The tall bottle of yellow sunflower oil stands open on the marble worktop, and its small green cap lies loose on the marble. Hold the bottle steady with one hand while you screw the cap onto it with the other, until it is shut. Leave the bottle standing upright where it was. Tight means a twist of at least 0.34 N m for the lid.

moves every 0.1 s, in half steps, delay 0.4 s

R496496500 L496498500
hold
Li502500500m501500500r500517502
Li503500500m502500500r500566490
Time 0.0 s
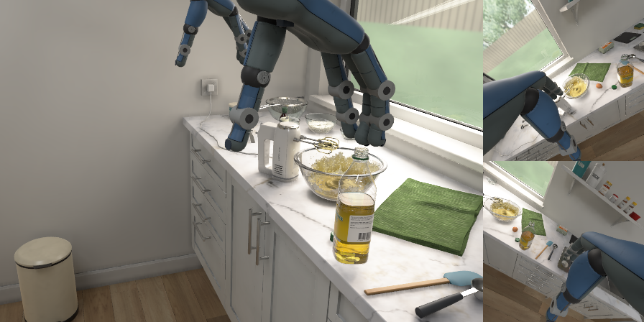C520 R524547402500600500594500535154t526483696i537667699m507668700r478668694e433474296 L484542563500600500406500465154t527517696i537333698m507332700r478331694e345450563

Li504500500m503500500r502592454
Lm503500500r504574417
Lr504532430
hold
Lr500500491
hold
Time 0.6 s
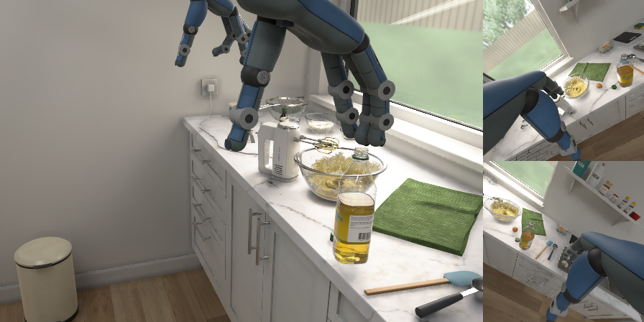C520 R524547401500600500594500535154t526483696i537667699m507668700r478668694e433474296 L484542563500600500406500465154t527517696i541333699m510332700r479420661e345450563

hold
Ri501500500m501500500r500484502
Ri503500500m502500500r500434490
Ri504500500m503500500r502408454
Rm503500500r504425417
Rr504468430
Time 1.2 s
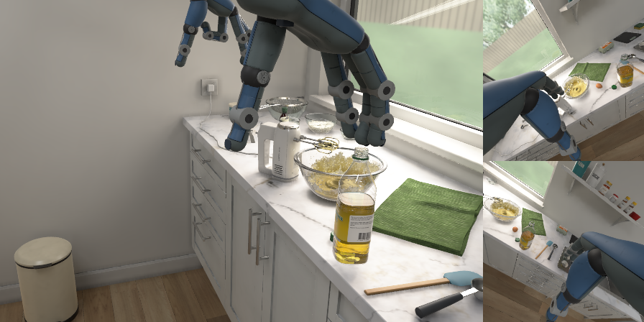C520 R524547401500600500594500535154t526483696i537667699m507668700r478668694e433474296 L484542563500600500406500465154t527518696i541333699m511332700r482436607e345450563

hold
Rr500501490
Rt500501500i501498501m500499500 Lt500499500i500501501m500501500
R496496504t500509502i500487501m500491500r500500499 Lt500491502i500513501m500509500
R498496508t500515502i500485501m500488500 Lt500485502i500515501m500512500
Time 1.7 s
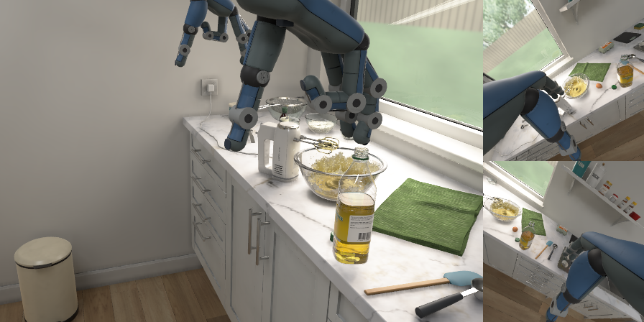C520 R524547401500600500594500535154t526482696i541667699m511668700r482564611e433474296 L484542563500600500406500465154t527518696i541333699m511332700r482436607e345450563

R500496520500498498500t500513501i500489499m500488500 L496498498498498498500t500487501i500511499m500512500
R502498538498498498500i500490499m500488500 L496498496494496496500i500509499m500512500
R504498564498496496500i500488500m500488500 L496500492490494492500t500497500i500505500m500510500
R508500592496494494500i500487500m500488500e544468588 L494504490486492488500i500503500m500505500
R512500616496490492500t500504498i500487500m500488500e550466606 L492514486482490484500t500496498m500503500
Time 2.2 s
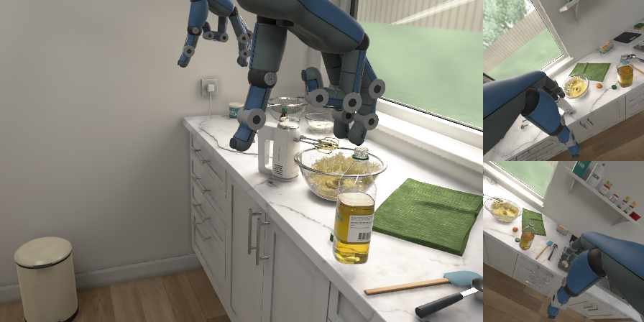C520 R524547402500600500594500535141t526490698i541654700m511659700r482565606e433474296 L484542563500600500406500465140t527510698i541346700m511341700r482436607e345450563

R515502630494488492500t500511500i500487500m500488500e554468620 L492520484478486482500t499500500i500503500m500503500r500500499
R517506638494486490500t500512500i500487500m500488500e553472626 L492528480476486480500t500493501i500505501m500506500r500499496
R517508640494486488500t500512500i500488500m500488500e551480630 L492536478474484478500t500497500i500501500m500501500r500500499
R517512638496486488500t500511500i500488500m500488500e549488630 L490542476474484478500t500491500i500502500m500502500r500500498
R517516636496484486500t500511500i500496500m500488500e547496628 L490544476472484478500t500500499i501497500m500497500r500500502
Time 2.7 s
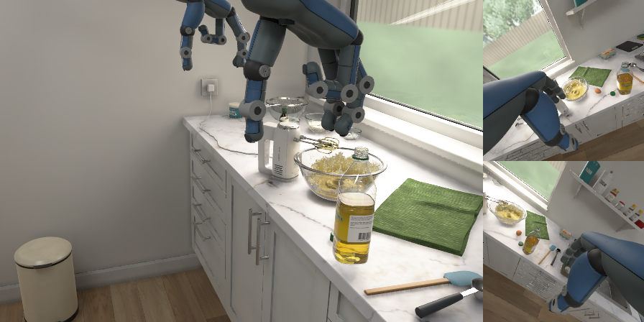C520 R526547418502600497592499539108t527502698i541632699m511638700r482564606e438469308 L485543560507599492409503460119t527499698i541354699m511354699r482436607e342450564

R514516618498486488500t500511500i500496500m500489500e540502614 L490540480476486482500e528470450
R512514592498488490500t500511500i500497500m500495500e532508590 L492532484482488486500i500498500e538470440
R510512568500492492500t500511500m500497500e524510570 L492526484486490490500t500501500e550470428
R508510552502494492500t500505500i500501500e522514556 L492526480488494494500e566468404
R508510550502494492500t500503499i500497500m500497499r500500499 L494522482490494494500e581468376
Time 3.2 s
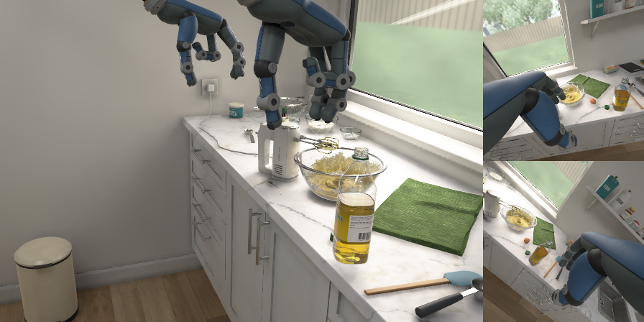C520 R530550447509599492587496549071t527521698i541617700m511618700r482564606e447463335 L485552555525593475415509448111t527494698i542356700m511356700r482435605e338447562

R510516566500492492500t500504500i500499500m501500500r500500501 L494530484486490490500e599478362
R516528592498488492500t500505500r500500501 L494538482482486484500e604498380
R522540614496486490500t500501500m500501500 L494548484476482480500e604516410
R525550626494486488500t500506499i500496499m500497499r500500497 L494552486476482480500e596530446
R527558624494486488500t500501500i501500500m500499500r500500499 L492556486474482480500e586538480
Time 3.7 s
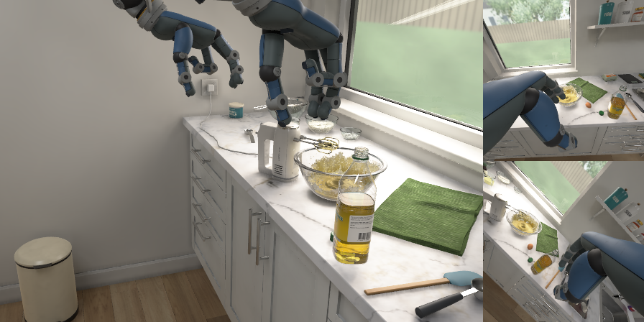C520 R533553462513599491584494554054t527532698i541613700m511612699r482564606e451463350 L484557553534588466418510443115t526496698i541355700m511355699r482435606e347437541

R527562620496486486500t500505500i500499500m500498500r500500498 L490556482472484480500e578544506
R526572610496486486500t500499501i500502501m500502501r500500501 L490556478472484480500e576550526
R528580600498486486500 L492556478472484480500e574558540
R532592590498488488500 L496558476472484480500
R536600580500490490500r500500501 L496558478472484480500
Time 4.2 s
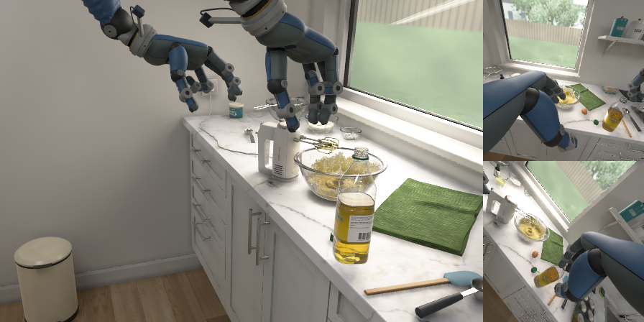C520 R538562483518598488579493561047t527538697i542611699m511611699r482564605e456470372 L485565550549577459427511433115t526496698i541355700m511355699r482435606e365438521

R538610568500492492500 L498558476470484478500
R538614554e522612578 L500556476472484478500
R538620540504496494500e522616566 L500552476474486480500
R538624528504498494500e520622556 L502546476476488482500
R540628514 L504538478480492486500
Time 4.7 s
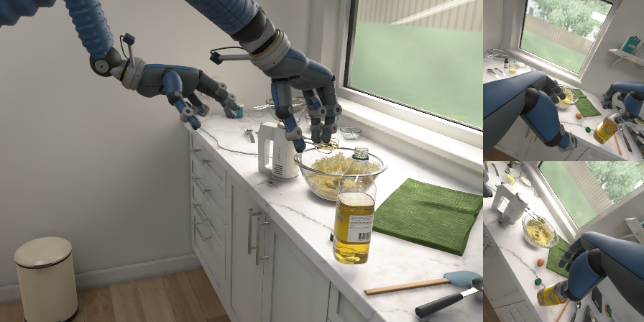C520 R545582507526596485572491568050t527537698i542613700m511613700r482564606e459484395 L484578545567557453439508422115t526496698i541355700m511355699r482435606e379448526

R538630504 L506530482484494488500
R536626494 L508520486488496492500
R532620486e510616528 L508512488492498496500
R528602482 L504504490
R520580480 L502500492498500500500
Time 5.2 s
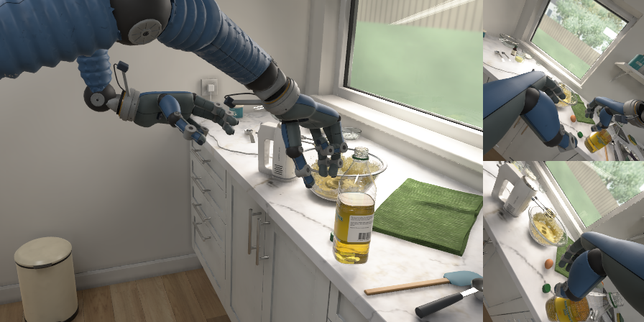C520 R553608515527595485571491570050t527537698i542613700m511613700r482564607e463505409 L486587542579538453448502415115t526496698i541355700m511355699r482435606e390463537

R514552482
R506528486
R502510490
hold
hold
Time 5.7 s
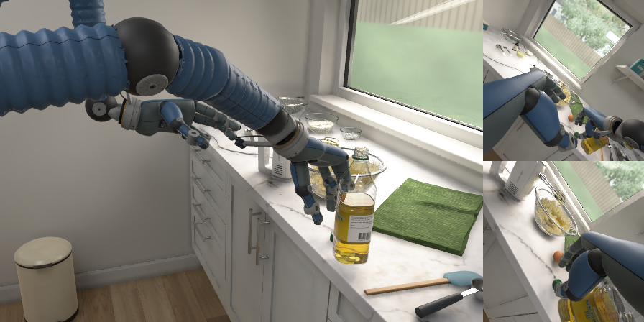C520 R559631514528595486571490570050t527537698i542613700m511613700r482564607e464523413 L488589540581534452449500414115t526496698i541355700m511355699r482435606e393468540

hold
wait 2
L498494494
L496494494
hold
hold
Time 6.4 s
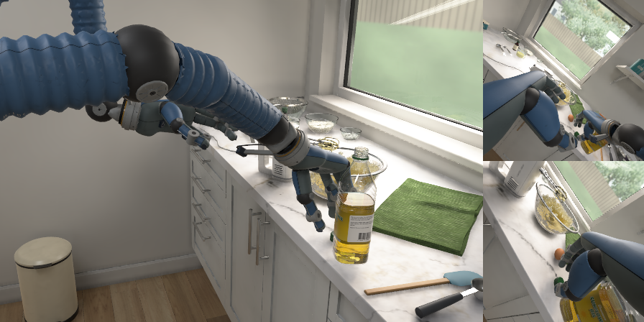C520 R560634513529595487571489570050t527537698i542613700m511613700r482564607e464525414 L488590540581534452449500414115t526496698i541355700m511355699r482435606e394468540

L498496496
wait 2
R504504490
R512516486498500500500
R522534480
R526546478498500498500
R520544480498500498500
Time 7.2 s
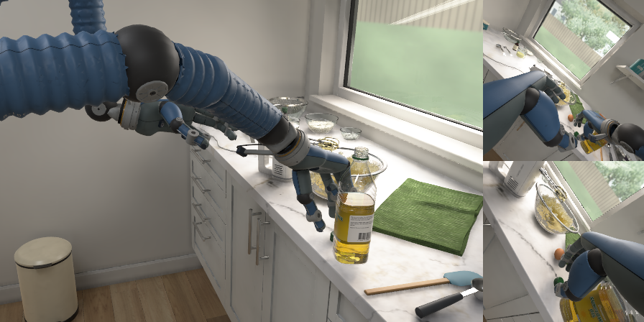C520 R561634513529595486571489570050t527537698i542613700m511613700r482564607e464525414 L487589540581534452449500414115t526496698i541355700m511355699r482435606e393468540

R510532488
R498514494
R494514494
hold
Rt501499500
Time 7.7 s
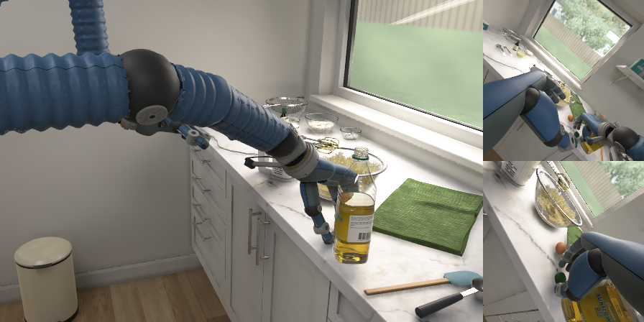C520 R566641510528595484571490570050t526537698i542613700m511613700r482564607e464534415 L488589540581534452449500414115t526496698i541355700m511355699r482435606e393468540

hold
hold
R496504494t502498501
R496498494t501502501i500495500m500495500
R498496494t501504501i500494500m500494500
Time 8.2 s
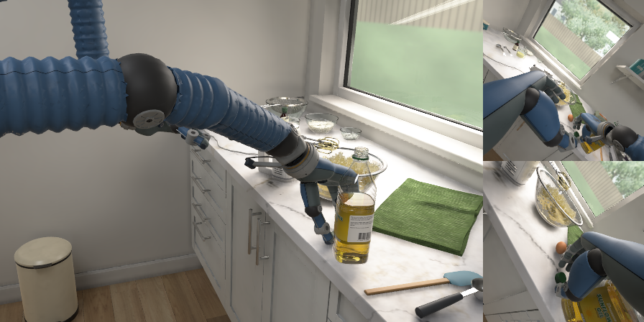C520 R566641510528595484571491570049t525538698i542613700m511613700r482564607e464536416 L487589540581534452449500414115t526496698i541355700m511355699r482435606e394468540

Rt501505500i500494500m500494500
R496498494t501507500i500494500m500494500
Rt500506500i500494500m500494500
Rt500506500i500494500m500494500
Rt500506500i500494500m500494500
R494498496t501502500i500498500m500494500
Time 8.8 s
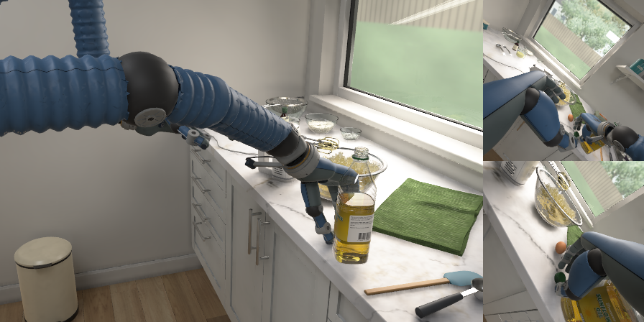C520 R566641510528595484571491570041t526540698i542607700m511607700r482564607e464535416 L488589540581534452449500414115t526496698i541355700m511355699r482435606e394468540

Rt501503499i500498499m500499499
Rt502509498i499496499m500498499r500500498
Rt502514496i499493498m499496497r500500495
Rt502517496i499491498m499493497
R492498496r500500495
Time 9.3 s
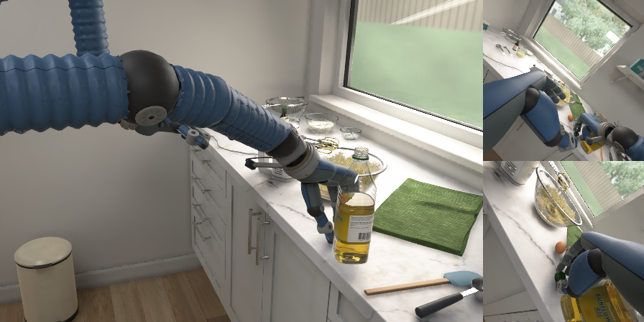C520 R566641510529594484571490570028t525545699i542600700m511598700r482564607e464534415 L487589540581534452449500414115t526496698i541355700m511355699r482435606e393468540

R486498498m500495499r500500495
R480498500r500501495
R466498506i498490497r500501496e496512508
R454498512r500501496e496508508
R446498516r500501496
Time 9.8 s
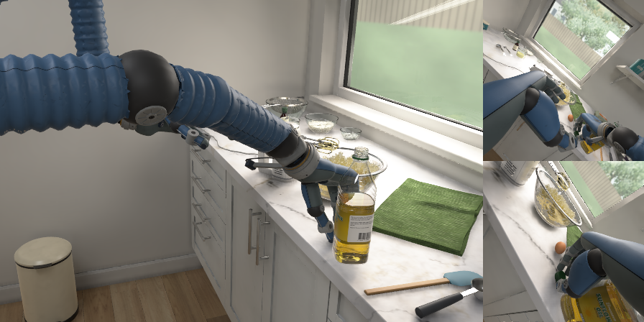C520 R566641510529594485571490570024t526549698i542599700m511597699r482565601e464534415 L487589540581534452449500414115t526496698i541355700m511355699r482435606e393468540

R446498516
R454500512r500502497
R464500508t501510498i499493498m500496499
Rt500503499i500497499m500499499r500500501
Rt500499500i500501500m500501500r500498502
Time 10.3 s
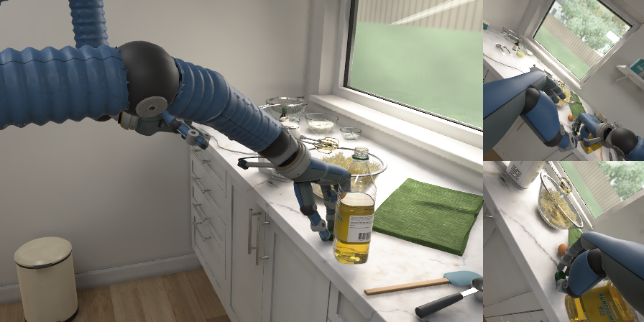C520 R561641512530594485571489570024t526549698i542599700m511597699r482566593e464531415 L487589540581534452449500414115t526496698i541355700m511355699r482435606e394468540

Rt500498500i500502500m500502500
R492498496t500497500i500503500m500504501
Rt500496500i500504500m500505501
Rt501489500i499512499m500515500r500499506
Rt502488500m500516500r500499509
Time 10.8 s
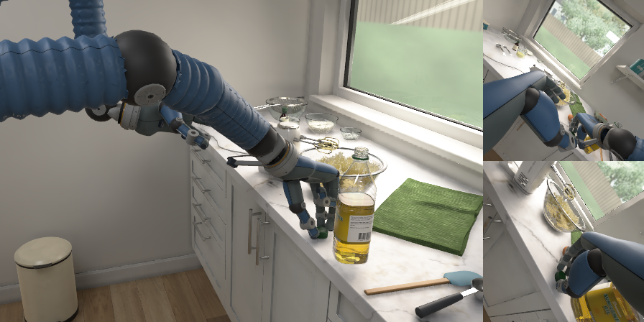C520 R555641514530594485571489570026t525547698i543600701m511597699r482567592e463527416 L487589540581534452449500414115t526496698i541355700m511355699r482435606e394468540

Rt502489500i499506500m500509500r500499509
Rt502492500i500501500m500501500r500500507
hold
R496494496504504504500r500500503
R498492494508506510500
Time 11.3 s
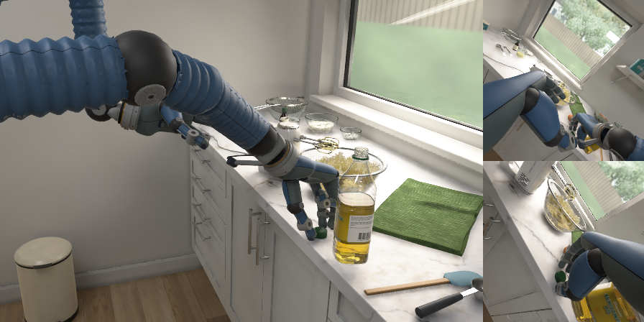C520 R555641515529594484571490570048t525538698i542612700m511612699r482565599e463528416 L487589540581534452449500414115t526496698i541355700m511355699r482435606e394468540

R500490492512512518500t501499501
R502492492514514524500t501501500
R502496490516518528500t500506500
R502502490516518526500
R500508490514514520500t499504500
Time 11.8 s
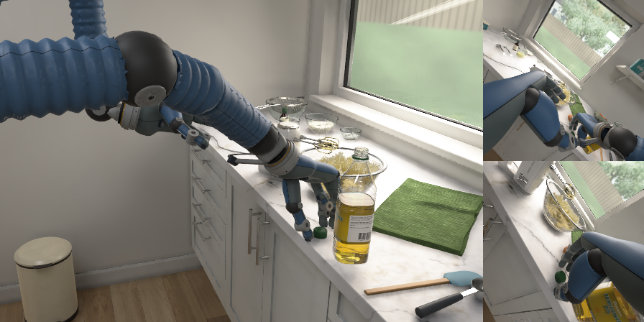C520 R555641514527595485572491569056t527531698i542613700m511613699r482564606e463528416 L487589540581534452449500414115t526496698i541355700m511355699r482435606e394468540

R498506494510508512500
hold
hold
R494500496
hold
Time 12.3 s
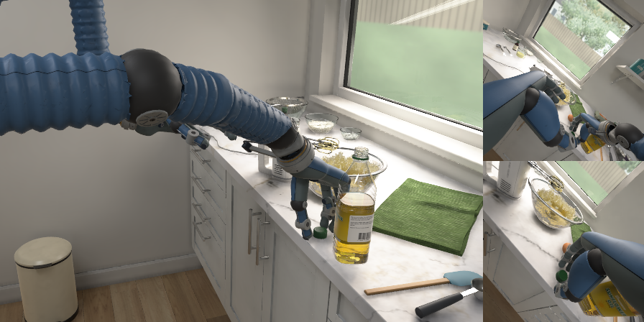C520 R555642514507599493580499559051t527536698i542613700m511613699r482564607e465534413 L487589540581534452449500414115t526496698i541355700m511355699r482435606e394468540

hold
R500500498t500504500i500496500m501495500 L502498496
R504498498 L504498494
Rt500505500i500495500m500495500 L506500492
Rt500506500i500495500m500495500 L506500492
R496500496t500505500i500496500m500495500 L506500492
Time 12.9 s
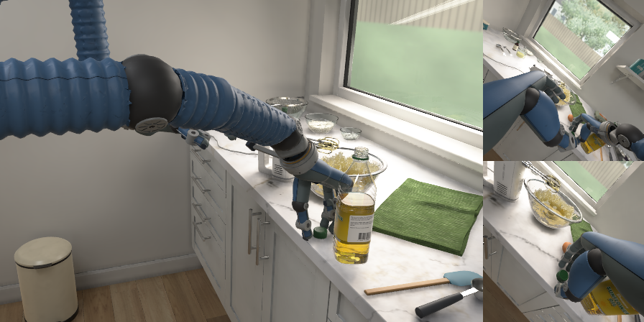C520 R555642514505600495581499558051t526536698i542612700m511613699r482564607e466536412 L487589540581534452449500414115t526496698i541355700m511355699r482435606e394468540

Rt500505500i500495500m500495500 L506498492
R494500496t500506500i500495500m500495500 L506498492
Rt500507499i500495500m500495500 L506498492e512512490
Rt500507499i500495500m500495500 L506500492
Rt500502499i500495500m499500500 L506500492
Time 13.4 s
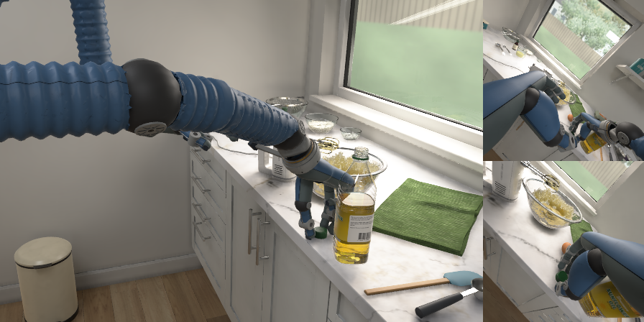C520 R556642514504600495581500558038t527541698i542605700m511604699r482564607e465538413 L489590539581534452449500414115t526496698i541355700m511355699r482435606e395469540

Ri500498500m500501500 L506500492
Rt500507499i499498499m500497499r500500499 L504500492
Rt501513498i499496499m500494498r500500495 L504500492
R492498496t502516496i499494498m500492497 L504500492
R494494496r500500495 L506500492
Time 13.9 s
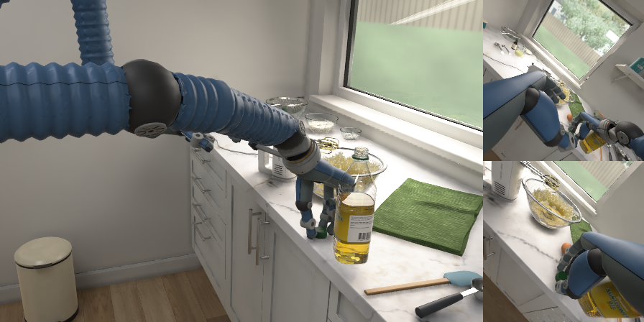C520 R557642514504600495581499558030t526544698i542599700m511600700r482564607e465538414 L491590538581534452449500414115t526496698i541355700m511355699r482435606e396469538

R492484498t501515496i499492497m500492497r500500495 L506500492
R490460500i499492498r500501495 L506498492
R490430504r500501496 L506498492
R490396504r500501496 L510502488
R492376504r500501496e496462504 L520506482
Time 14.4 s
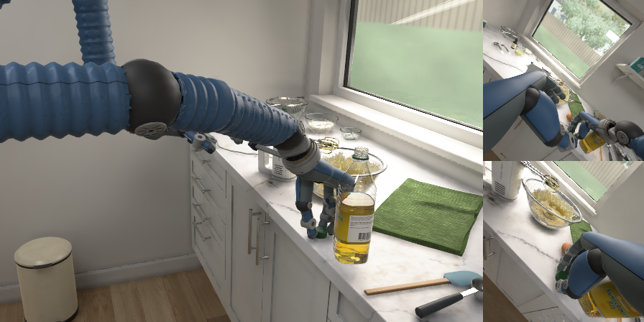C520 R556642514505600495581499558027t527546698i542599700m511599700r482565600e465538413 L492591537581534452449500414115t526496698i541355700m511355699r482435606e397470537

R492364500e498460500 L540514470
R496362498500496500500r500502497 L560522458
R498364492500490502500 L580530444
R500364488500482502500 L590536436
R504364480498478502500r499501499 L598538432e558564444
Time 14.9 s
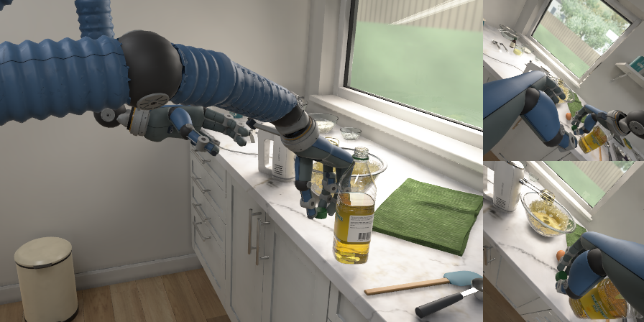C520 R555626516506600495581498558027t527546698i542598700m512599700r482566593e466527412 L495592535581534452449500414115t526496698i541355700m511355699r482435606e398471536

R506362474500476502500 L600538432e556566442
R510364466500476502500 L600538432e554570440
R516368456500476502500 L600538430e550572444
R520376446500474502500 L600538430e548576444
R526384434500476500500 L600540430e546580446
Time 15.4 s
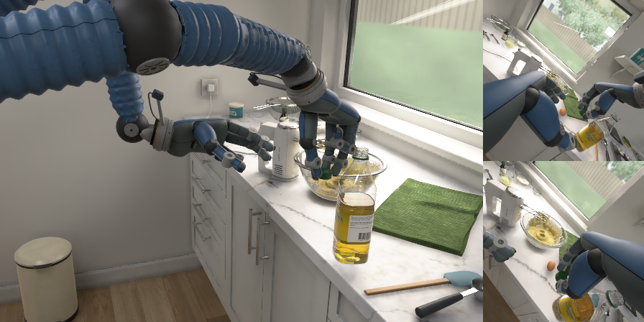C520 R556601515506600495576498565027t527546698i542598700m512599700r481568590e466514406 L511599525581533451449499414115t526496698i541355700m511355699r482435606e407480529

R534402418500476502500 L598538434e542582448
R540426404500476502500 L594536434502500500500e536586466
R540466406500476502500 L582530444e528582490
R534502416500476502500 L566524456e522572498
R520522442500480500500 L542514474
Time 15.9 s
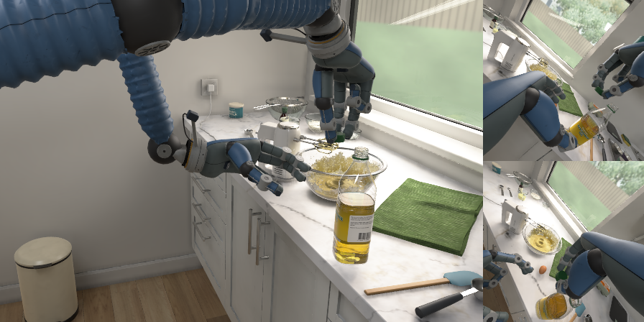C520 R561573506507600496562498578027t527546698i542598700m512599700r481569590e468506398 L535609510581533451448499414115t526496698i541355700m511355699r482435606e416493518

R508522466498486500500 L522506488
R496510486498492500500
hold
L496494502
Rt502514497m499491497
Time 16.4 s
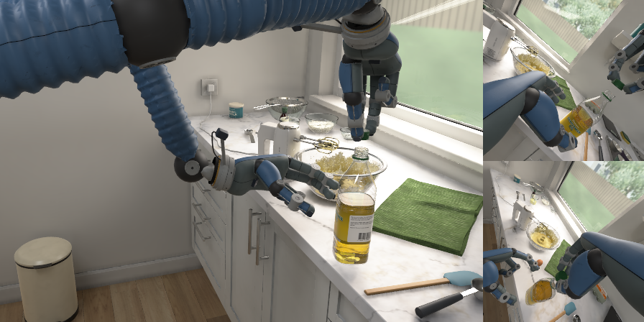C520 R569568490506600498549499587027t526546698i542598700m512599700r481569590e471509390 L550615500580534451448500415115t526496698i541355700m511355699r482435606e422506514

hold
R490498496
hold
hold
L496496500
